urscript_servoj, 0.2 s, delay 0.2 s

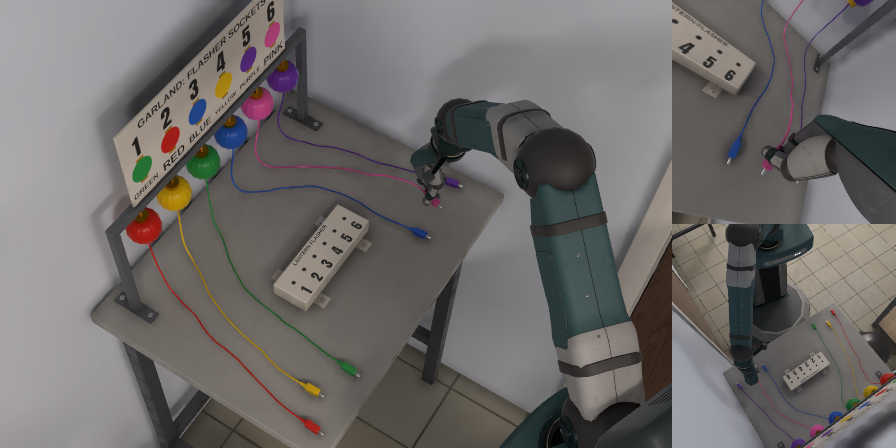R joints 30 46 89 29 -24, 556 -290 65, -40 -5 -92, 91 -15 -38, 0, tips 42 52 117, 21 51 121, 6 34 76. Torso joints 635. Camera -24 614 1501, 39 -42 -82, -72 -69 1
servoj([0.5284, 0.8064, 1.5524, 0.5115, -0.4207])
rq_move(255)
set_thumb([0.042, 0.052, 0.117])
set_index([0.021, 0.051, 0.121])
set_middle([0.006, 0.034, 0.076])
set_torso([0.635])

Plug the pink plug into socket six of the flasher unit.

servoj([0.4275, 0.6059, 1.9362, -0.0979, -0.2441])
set_thumb([0.026, 0.068, 0.110])
set_index([0.021, 0.043, 0.118])
set_middle([0.006, 0.034, 0.077])
